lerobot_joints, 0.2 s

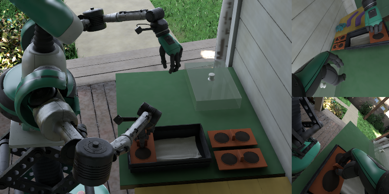R joints 115 73 -121 130 104 -50 -40, 348 -160 871, -1 -10 -100, 6 99 -10, 7, tips 15 33 126, 21 56 123, 4 54 121, -10 40 66, -22 39 59. L joints 81 49 -60 102 91 -72 -14, 520 107 1001, 0 0 -100, -46 89 0, 26, tips 15 -27 124, 24 -67 125, 6 -67 125, -10 -40 66, -21 -39 59. Torso joints 228. Base. Camera 155 -1150 1856, 17 77 -61, 98 -21 -1
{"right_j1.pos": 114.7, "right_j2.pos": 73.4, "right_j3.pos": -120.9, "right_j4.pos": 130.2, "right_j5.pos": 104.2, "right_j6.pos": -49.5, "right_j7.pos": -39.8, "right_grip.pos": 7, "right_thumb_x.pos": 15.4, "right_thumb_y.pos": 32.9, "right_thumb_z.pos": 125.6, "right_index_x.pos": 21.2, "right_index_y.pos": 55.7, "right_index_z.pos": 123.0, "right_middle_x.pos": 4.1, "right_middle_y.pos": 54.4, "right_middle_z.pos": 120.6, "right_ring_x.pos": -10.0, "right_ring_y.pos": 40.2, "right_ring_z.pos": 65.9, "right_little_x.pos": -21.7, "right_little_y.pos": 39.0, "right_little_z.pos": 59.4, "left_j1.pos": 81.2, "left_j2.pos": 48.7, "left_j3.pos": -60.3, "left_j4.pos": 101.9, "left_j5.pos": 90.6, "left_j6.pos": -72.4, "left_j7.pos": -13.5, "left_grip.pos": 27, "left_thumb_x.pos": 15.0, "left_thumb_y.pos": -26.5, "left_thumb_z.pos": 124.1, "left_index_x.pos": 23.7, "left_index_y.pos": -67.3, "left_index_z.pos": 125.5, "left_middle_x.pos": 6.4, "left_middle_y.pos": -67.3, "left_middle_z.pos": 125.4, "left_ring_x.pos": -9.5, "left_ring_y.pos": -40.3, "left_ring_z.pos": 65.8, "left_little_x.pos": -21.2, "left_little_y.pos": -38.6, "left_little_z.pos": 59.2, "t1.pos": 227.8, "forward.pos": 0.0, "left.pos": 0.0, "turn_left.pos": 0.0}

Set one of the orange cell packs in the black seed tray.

{"right_j1.pos": 114.1, "right_j2.pos": 73.3, "right_j3.pos": -121.1, "right_j4.pos": 130.3, "right_j5.pos": 103.6, "right_j6.pos": -48.9, "right_j7.pos": -39.7, "right_grip.pos": 0, "right_thumb_x.pos": 15.4, "right_thumb_y.pos": 44.1, "right_thumb_z.pos": 122.5, "right_index_x.pos": 20.8, "right_index_y.pos": 50.9, "right_index_z.pos": 121.2, "right_middle_x.pos": 4.5, "right_middle_y.pos": 49.6, "right_middle_z.pos": 118.2, "right_ring_x.pos": -10.0, "right_ring_y.pos": 40.2, "right_ring_z.pos": 66.0, "right_little_x.pos": -21.5, "right_little_y.pos": 39.0, "right_little_z.pos": 59.5, "left_j1.pos": 81.2, "left_j2.pos": 48.7, "left_j3.pos": -60.3, "left_j4.pos": 101.9, "left_j5.pos": 90.6, "left_j6.pos": -72.4, "left_j7.pos": -13.6, "left_grip.pos": 27, "left_thumb_x.pos": 14.4, "left_thumb_y.pos": -26.8, "left_thumb_z.pos": 124.1, "left_index_x.pos": 23.9, "left_index_y.pos": -67.4, "left_index_z.pos": 125.4, "left_middle_x.pos": 6.3, "left_middle_y.pos": -67.6, "left_middle_z.pos": 125.5, "left_ring_x.pos": -9.5, "left_ring_y.pos": -40.4, "left_ring_z.pos": 65.4, "left_little_x.pos": -21.0, "left_little_y.pos": -38.6, "left_little_z.pos": 59.2, "t1.pos": 227.8, "forward.pos": 0.0, "left.pos": 0.0, "turn_left.pos": 0.0}
